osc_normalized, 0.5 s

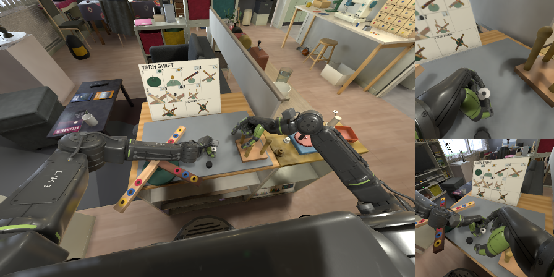R 392 -182 197, -18 68 -71, 97 26 0, 37, tips 15 11 124, 15 83 126, 7 44 74, -10 40 66, -21 39 59. L 464 -104 21, -4 -50 -87, -100 9 -1, 15, tips 18 -24 106, 18 -66 108, 7 -44 67, -9 -41 60, -21 -41 54. Head -9 53. Camera 96 -14 624, 59 -9 -80, -15 -99 0

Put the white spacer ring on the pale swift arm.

[0.000, 0.001, 0.000, 0.000, 0.000, 0.000, 0.24, 0.000, 0.000, 0.000, 0.000, 0.000, 0.000, 0.000, 0.000, 0.000, 0.000, 0.000, 0.000, 0.000, 0.000, 0.000, -0.123, 0.573, 0.355, 0.004, -0.006, -0.048, 0.99, -0.005, -0.008, 0.001, -0.001, 0.013, -0.007, 0.000, -0.005, -0.014, -0.004, -0.010, -0.012, -0.007, -0.005, -0.014, 0.000, 0.000]
